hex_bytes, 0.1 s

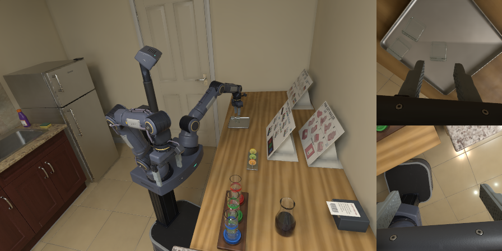R -148 557 654, 0 100 0, -59 0 -81, 110. L 316 886 1741, -1 100 0, 38 1 -93, 40. Base. Camera 991, -6 48 88, 99 13 0

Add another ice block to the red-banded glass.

8008008008008008000007FD7FE84E8007FD7C7A2C800800800
